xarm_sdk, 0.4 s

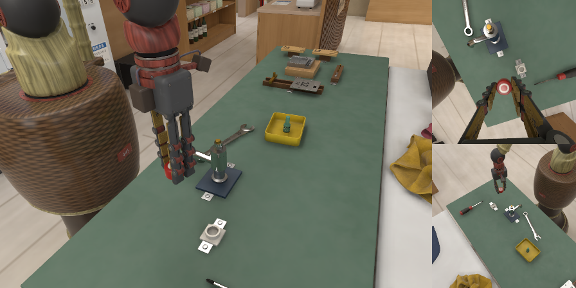R 470 -173 975, 1 -1 -100, 91 -41 1, 36. Camera 695 -523 1302, -31 76 -58, 94 35 -4
arm.set_servo_cartesian([470.4, -173.1, 974.8, 179.5, 0.1, 65.6])
arm.set_gripper_position(230)

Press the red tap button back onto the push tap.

arm.set_servo_cartesian([492.4, -76.4, 993.0, 179.9, 0.1, 65.6])
arm.set_gripper_position(156)
